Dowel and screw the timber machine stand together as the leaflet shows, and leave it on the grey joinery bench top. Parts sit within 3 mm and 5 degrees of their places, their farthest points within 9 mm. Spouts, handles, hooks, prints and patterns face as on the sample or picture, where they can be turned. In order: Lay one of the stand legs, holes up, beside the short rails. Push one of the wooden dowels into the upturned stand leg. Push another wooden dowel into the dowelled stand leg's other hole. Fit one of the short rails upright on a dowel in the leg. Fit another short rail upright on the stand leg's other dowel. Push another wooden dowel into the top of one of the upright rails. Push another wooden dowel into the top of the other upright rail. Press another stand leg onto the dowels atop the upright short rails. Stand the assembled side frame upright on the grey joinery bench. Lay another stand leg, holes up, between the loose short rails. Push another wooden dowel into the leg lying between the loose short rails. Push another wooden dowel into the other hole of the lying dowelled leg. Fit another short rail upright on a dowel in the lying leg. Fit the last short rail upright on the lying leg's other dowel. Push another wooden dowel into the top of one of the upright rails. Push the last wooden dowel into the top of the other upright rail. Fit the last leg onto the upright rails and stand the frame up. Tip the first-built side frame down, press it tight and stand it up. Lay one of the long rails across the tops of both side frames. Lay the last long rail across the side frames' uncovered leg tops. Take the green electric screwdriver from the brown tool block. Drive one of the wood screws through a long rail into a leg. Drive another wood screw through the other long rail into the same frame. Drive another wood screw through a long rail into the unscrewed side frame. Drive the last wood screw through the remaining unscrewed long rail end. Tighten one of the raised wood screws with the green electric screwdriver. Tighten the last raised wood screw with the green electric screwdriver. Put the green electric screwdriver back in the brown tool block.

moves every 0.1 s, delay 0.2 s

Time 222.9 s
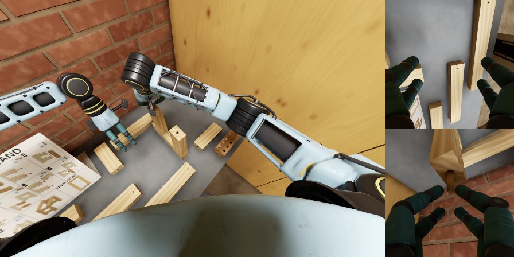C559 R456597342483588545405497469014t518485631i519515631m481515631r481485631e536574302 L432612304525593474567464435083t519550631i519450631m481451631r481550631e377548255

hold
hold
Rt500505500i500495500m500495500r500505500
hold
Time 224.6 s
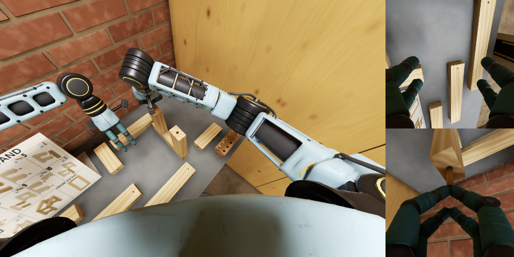C559 R456597342483588545405497469000t518493631i519506630m481506631r481494631e536574302 L432612304525593474567464435083t519550631i519450631m481451631r481550631e377548255

R502513499t500516492i500478487m500476486r500524485
R502514499t500520489i500472482m500470480r500529480
R502515500
R502517500
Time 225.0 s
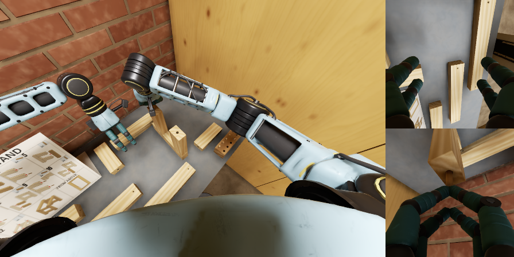C559 R455599343483588545405497469000t518494630i519505629m481505630r481495631e536575302 L432612304525593474567464435083t519550631i519450631m481451631r481550631e377548256

R502518500t501519489r500529480
R502519500
R502518501
hold
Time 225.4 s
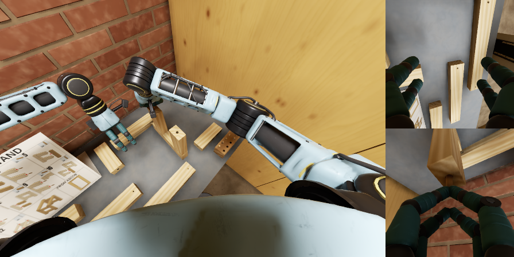C559 R455601343482588545405497469000t518495630i519505629m481505630r481495630e536576302 L432612304525593474567464435083t519550631i519450631m481451631r481550631e376549256

hold
R502503501t501523486i500467477m500466474r500534474
R503493500t501533474i500456456m500455452r500545452
R507488500t501536468i500454446m500453442r500547442
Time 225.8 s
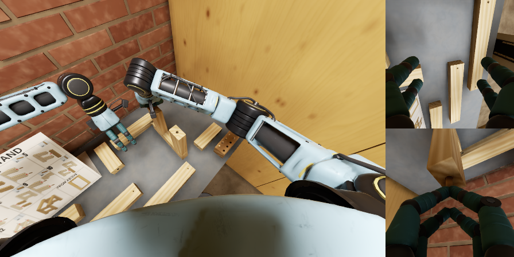C559 R455602343482588544405497469000t518495630i519504629m481505630r481495630e536576302 L432612304525593474567464435083t519550631i519450631m481451631r481550631e376549257

R515485498i500454446m500453443r500547443
R532489493t501527479i500461464m500460461r500540461
R547494490t500506495i500486491m500486489r500515489
R559500489t500490501i500510501m500510500r500491500
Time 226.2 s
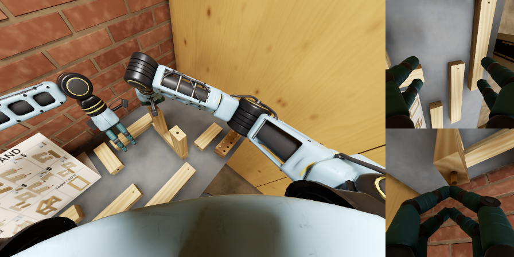C559 R460598342483588544405497469000t518496629i519504629m481504630r481495630e540576302 L433612304525593474567464435083t519550631i519450631m481451631r481550631e377548255

R565503489t500488502i500513502m500513501r500488501
R568506488498501502500m500511502
R569507488496502505500
R570508488493503509500
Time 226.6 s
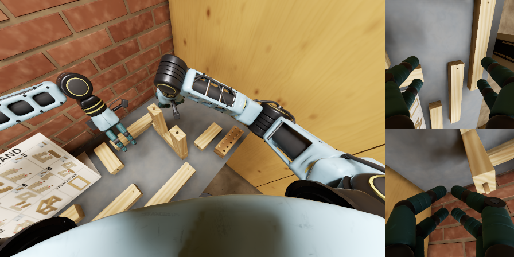C559 R481598338482588545405496468013t518485631i519514630m481514631r481486631e559582301 L432612304525593474567464435083t519550631i519450631m481451631r481550631e377548255

R570509488491504512500
R569512487490507512500
R567516487491510511500
R565522488494514505500
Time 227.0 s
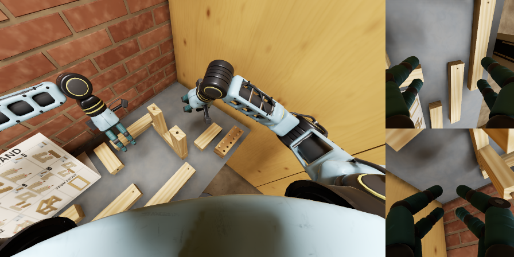C559 R504601334472588538405481474018t518483631i519517631m481517631r481483631e584587290 L432612304525593474567464435083t519550631i519450631m481451631r481550631e376548255

R562528489498516499500
R557535490502514492500
R552541491505511486500
R548546493507506482500
